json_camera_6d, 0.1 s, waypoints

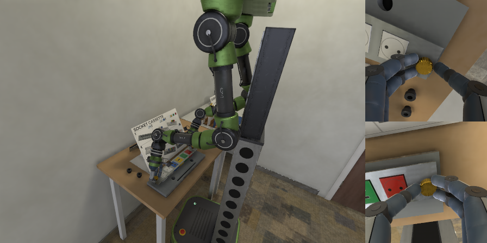R 68 174 1203, -3 88 48, 62 -36 69, 14, tips 0 -15 144, 12 15 146, -12 17 146. L -146 303 922, -6 87 49, -29 45 -84, 22, tips 0 20 144, 12 -20 146, -12 -20 146. Base. Camera 1568, 6 -89 -46
{"right": {"position": [0.068, 0.174, 1.203], "rotation": [-0.782, -0.319, 0.536, 0.623, -0.360, 0.694], "gripper": 0.014, "thumb": [0.000, -0.015, 0.144], "index": [0.012, 0.015, 0.146], "middle": [-0.012, 0.017, 0.146]}, "left": {"position": [-0.146, 0.303, 0.922], "rotation": [0.956, 0.191, -0.223, -0.287, 0.451, -0.845], "gripper": 0.022, "thumb": [0.000, 0.020, 0.144], "index": [0.012, -0.020, 0.146], "middle": [-0.012, -0.020, 0.146]}, "base": [0.000, 0.000, 0.000]}

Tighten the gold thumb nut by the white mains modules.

{"right": {"position": [0.070, 0.174, 1.202], "rotation": [-0.544, -0.408, 0.733, 0.838, -0.229, 0.494], "gripper": 0.001, "thumb": [0.000, -0.004, 0.140], "index": [0.012, 0.007, 0.143], "middle": [-0.012, 0.008, 0.143]}, "left": {"position": [-0.145, 0.303, 0.923], "rotation": [0.992, 0.004, 0.127, 0.109, 0.487, -0.867], "gripper": 0.020, "thumb": [0.000, 0.018, 0.145], "index": [0.012, -0.017, 0.147], "middle": [-0.012, -0.016, 0.147]}, "base": [0.000, 0.000, 0.000]}
